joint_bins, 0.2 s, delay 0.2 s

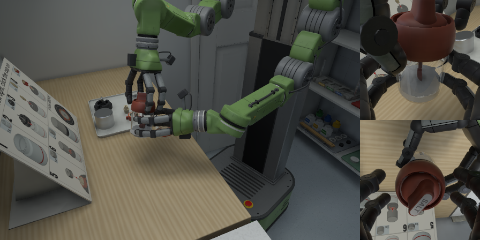R joints -17 3 67 46 144 119 75, 604 -14 175, 29 17 -94, 8 98 20, 85, tips 18 -51 147, 18 50 147, -18 50 147, -18 -50 147. L joints 0 -4 26 69 97 -63 3, 620 -2 124, 59 -79 -13, -78 -53 -34, 56, tips 19 36 146, 18 -36 146, -18 -36 146, -18 37 146. Torso joints 717. Base. Camera 962 533 571, -55 -61 -58, -74 68 -1

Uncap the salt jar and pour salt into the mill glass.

128 128 128 128 128 128 128 122 128 133 128 128 123 128 128 123 128 128 133 128 128 128 128 128 128 128 128 84 128 128 128 128 128 128 128 128 128 128 128 128 128 128 128 128
